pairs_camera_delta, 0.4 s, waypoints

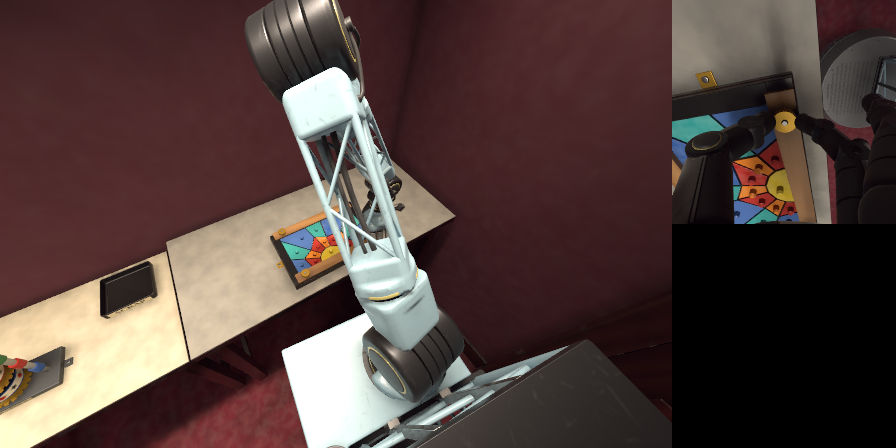R 137 49 965, 0 61 79, 28 76 -58, 21, tips 0 -22 175, 30 95 176, 0 23 178, -30 99 175. Base. Head -24 52. Camera 1706, 0 -62 -79

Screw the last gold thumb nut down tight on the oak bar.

position x=-1 y=+1 z=+0 rotation rx=-0.5 ry=+2.2 rz=+2.8 grip=-21 thumb thumb_x=+0 thumb_y=+17 thumb_z=-7 index index_x=+0 index_y=+0 index_z=+0 middle middle_x=+0 middle_y=-33 middle_z=-16 ring ring_x=+0 ring_y=+0 ring_z=+0 | base forward=+0 left=+0 turn_left=+0.0
